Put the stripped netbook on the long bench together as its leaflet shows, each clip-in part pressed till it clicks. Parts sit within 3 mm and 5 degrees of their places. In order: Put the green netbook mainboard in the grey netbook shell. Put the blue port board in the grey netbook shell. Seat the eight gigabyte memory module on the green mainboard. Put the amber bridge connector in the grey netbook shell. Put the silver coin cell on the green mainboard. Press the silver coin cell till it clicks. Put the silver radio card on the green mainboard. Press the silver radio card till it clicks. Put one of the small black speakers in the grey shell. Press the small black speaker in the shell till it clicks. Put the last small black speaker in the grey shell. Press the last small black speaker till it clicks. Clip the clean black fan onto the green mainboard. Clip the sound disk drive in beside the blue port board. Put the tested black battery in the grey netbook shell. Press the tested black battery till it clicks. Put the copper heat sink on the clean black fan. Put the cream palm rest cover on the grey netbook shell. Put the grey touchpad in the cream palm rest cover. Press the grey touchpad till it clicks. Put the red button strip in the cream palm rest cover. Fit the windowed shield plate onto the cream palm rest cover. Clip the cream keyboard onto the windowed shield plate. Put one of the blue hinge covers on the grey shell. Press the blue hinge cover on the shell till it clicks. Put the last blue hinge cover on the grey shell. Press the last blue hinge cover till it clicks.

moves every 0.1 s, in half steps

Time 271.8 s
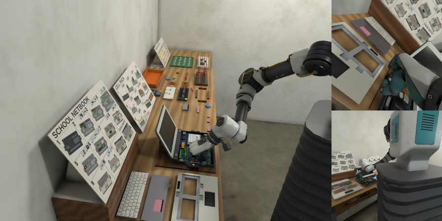C531 R543692456500600500400500497024t516520606i516574608m506544574r490540566l478539559e608618522

R505498451500428500500
R505498451498430501500
R503498452497430499500
R504498454499430498500
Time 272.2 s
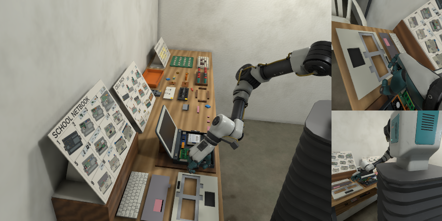C531 R544692447500600500412500452024t516520606i516574608m506544574r490540566l478539559e604614523

R503496452500430500500
R505496451500432500500
R504496454500434500500
R505498456500434500500
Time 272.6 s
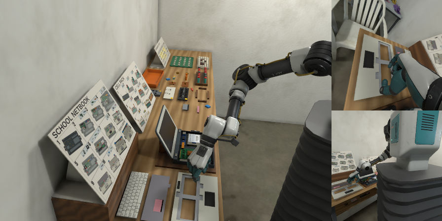C531 R544692439500600500442500419024t516520606i516574608m506544574r490540566l478539559e599614520

R504500458500436500500
R506512464500444500500
R505524473500458500500
R506524483498476501500
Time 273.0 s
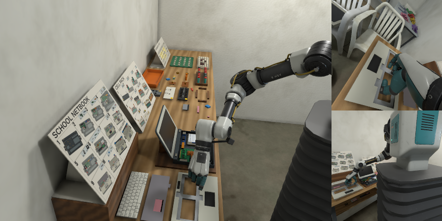C531 R545694431500600500479500402024t516520606i516574608m506544574r490540566l478539559e597619513

hold
R503500497500498500500
hold
hold
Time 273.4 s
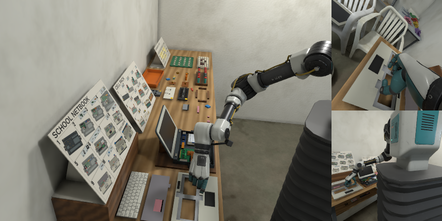C531 R545696430500600500484500401024t516520606i516574608m506544574r490540566l478539559e598622511

R502518499500498500500
R502538499
R504548499
R503540497
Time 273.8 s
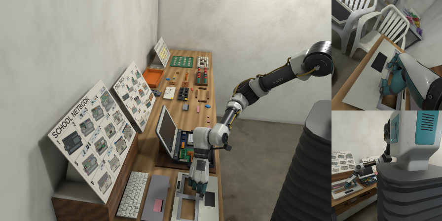C531 R545703430500600500485500401024t516520606i516574608m506544574r490540566l478539559e600627508

R502524499500500500500
hold
hold
hold
Rt501504500i501495500
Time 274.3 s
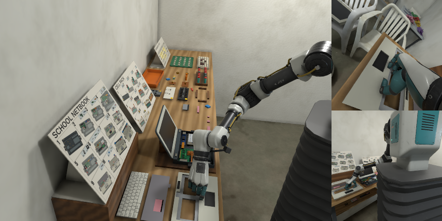C531 R545705430500600500485500401024t516520606i516574608m506544574r490540566l478539559e602629506

hold
Ri500495500
Rt500504500i499500500
hold
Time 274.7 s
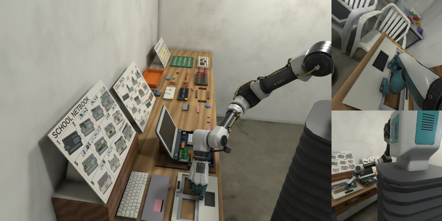C531 R545705430500600500485500401019t517523606i517570608m506544574r490540566l478539559e602629506

Rt500503500i500501500
R502500499t500503500
Rt501503500
Rt500501499i500497499
Rt500502499i501495498m500500498r500500499l501500499
Rm500500497r500501498l501500498
Rt500503499m500500497r500500497
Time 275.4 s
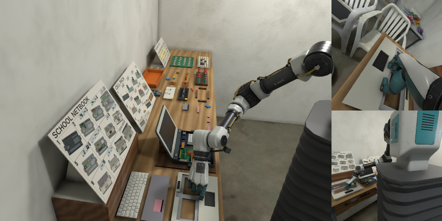C531 R545705430500600500485500401018t517524606i517570607m506544572r490540565l479540558e602629506

Rr500501498l500500498
Ri500496499m500500499
Rm500500499r500500499
hold
Rt501505499l500500499
Ri501495499m500500499r500500499
Rt501506499i501494499
Rt501507498i501493498m500500499r499501499l500501499
hold
Rt501509497i501492497m500500498r500501499
hold
R502496499
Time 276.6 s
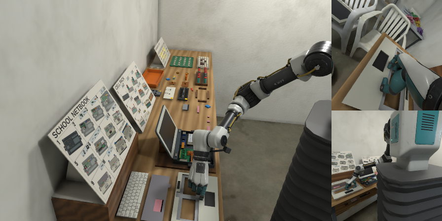C531 R545705430500600499485499401017t517524606i517570607m506544567r490542561l478541555e602629506

R502480499t501511497i502490497m500500499r500500498l501500499
R501458497
R500428487t501512496i502489496m500500499l500500498
R500412470500498500500t501513496i502488495m500501498r499501498
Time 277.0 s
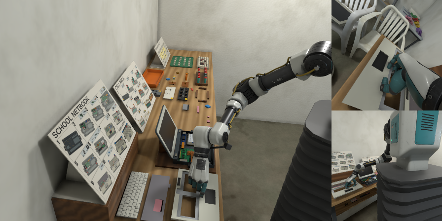C531 R545698430500600500485500401017t517525607i517570608m506544566r490541559l479541554e599624509

R501428434t501513495i502487494l500501498
R500454397t501514495i502486494
R500482374t501514494m500500499
R499490366500498500500t501515494i502485493r500501499
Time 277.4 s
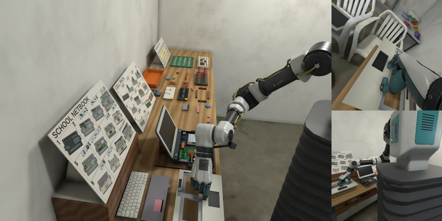C531 R545689414500600499485500401017t517525607i518570608m506545565r490542557l478542552e599633497

R499496366
R499496366500496500500
R501496370
R499494372t501516494m500500499r500500499l500500499
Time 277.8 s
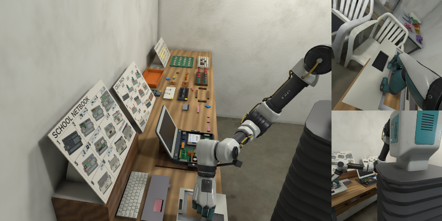C531 R544689389501600500487500401017t517525607i517570608m506545564r490543557l478542552e604644466

R501494389
R501494412501498502500
R504496447
hold
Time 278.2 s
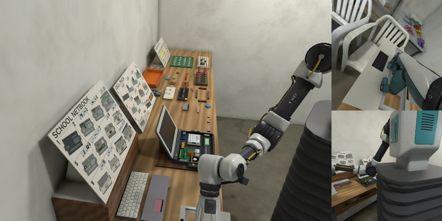C531 R544689371501600500488501401017t517525607i517570608m506545563r490543556l478542551e605643446

hold
hold
hold
hold
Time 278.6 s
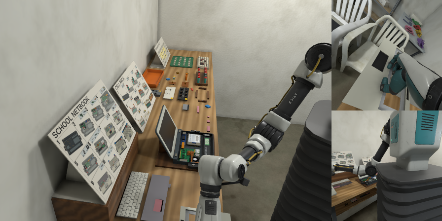C531 R544689371501600500488500401017t517525607i517570608m506545563r490543556l478542551e605643446

hold
B498499500
B494497500
B490494500
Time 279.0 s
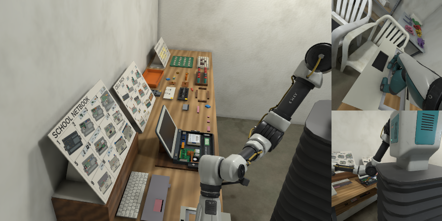C531 R544689371501600500488500401017t517525607i517570608m506545563r490543556l478542551e605643447

B486492500
B482489500
B477487500
B474485500
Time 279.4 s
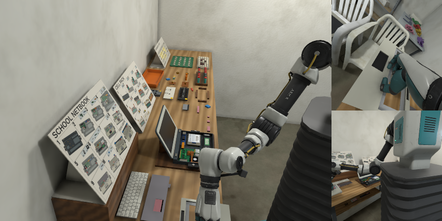C531 R545689380501600500488500401017t517525607i517570608m506545563r490543556l478542551e606643456

B470483500
B467481499
B463479499
B461477500
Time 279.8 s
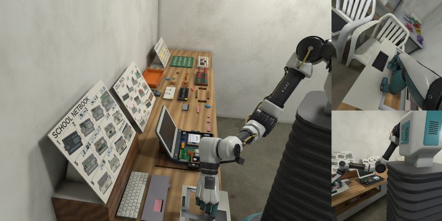C531 R547689398501600500488500401017t517525607i517570608m506545563r490543556l478542551e608643471

B458475500
B456474500
B453473499
B452472500
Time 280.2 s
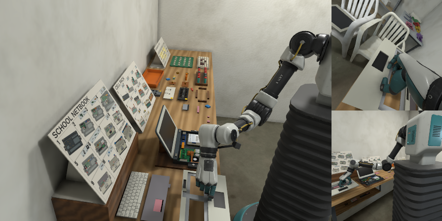C531 R550689419501600500488500401017t517525607i517570608m506545563r490543556l478542551e611643491

B451472500
B450471500
B450471499
B449470499
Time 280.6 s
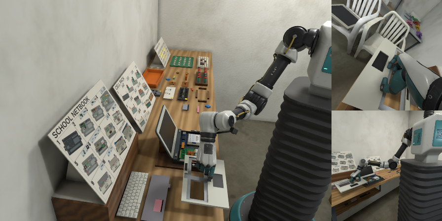C531 R553689443501600500488500401017t517525607i517570608m506545563r490543556l478542551e614643515

B449471499
B450472500
B452472500
B453472500
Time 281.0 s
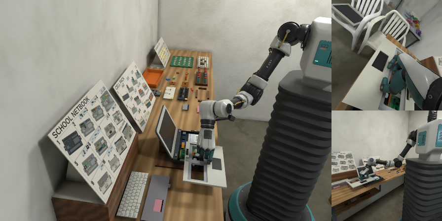C531 R556688467501600500488500401017t517525607i517570608m506545563r490543556l478542551e617643539

B455474500
B456475500
B459476499
B461477499
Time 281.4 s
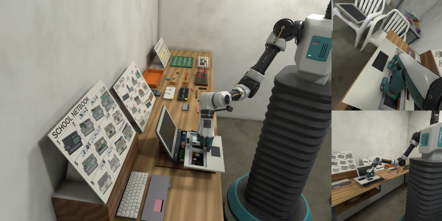C531 R558688487501600500488500401017t517525607i517570608m506545563r490543556l478542551e619643559

B464479500
B467481500
B471483500
B475486500
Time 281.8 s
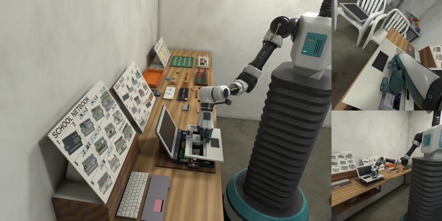C531 R560688503501600500488500401017t517525607i517570608m506545563r490543556l478542551e621643575

B478487500
B482489500
B487492500
B491495500
